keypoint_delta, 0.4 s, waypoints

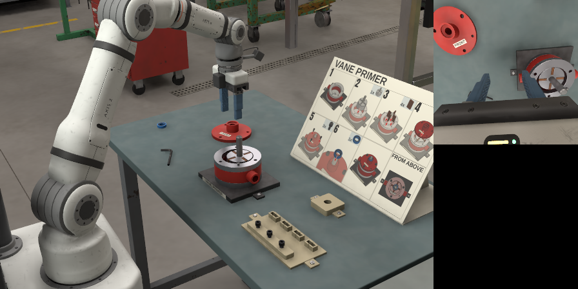R 12 635 1470, 0 100 -1, 51 -1 -86, 58. Camera 1632, -2 45 89, 100 4 0

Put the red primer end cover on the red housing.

R502562643502500501503500502
